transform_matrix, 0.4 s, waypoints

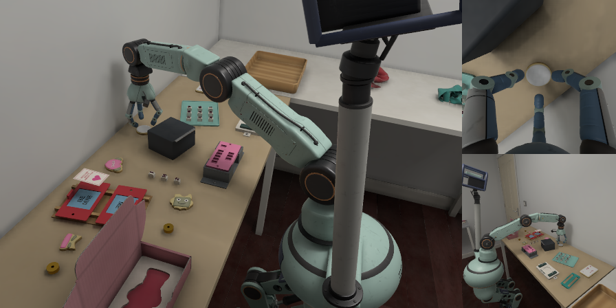R 617 -230 896, 0 0 -100, 99 16 0, 50, tips 0 -36 145, 27 16 145, -27 16 145. Base. Camera 16 793 1595, 21 -79 -58, -95 -30 7
matrix: -0.160 0.987 0.003 0.617 0.987 0.160 0.004 -0.230 0.004 0.003 -1.000 0.896; gripper: 0.050; thumb: 0.000 -0.036 0.145; index: 0.027 0.016 0.145; middle: -0.027 0.016 0.145
base: 0.000 0.000 0.000

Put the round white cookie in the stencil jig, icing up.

matrix: -0.158 0.987 0.006 0.616 0.987 0.158 0.005 -0.230 0.004 0.007 -1.000 0.895; gripper: 0.068; thumb: 0.000 -0.042 0.147; index: 0.036 0.021 0.147; middle: -0.036 0.021 0.147
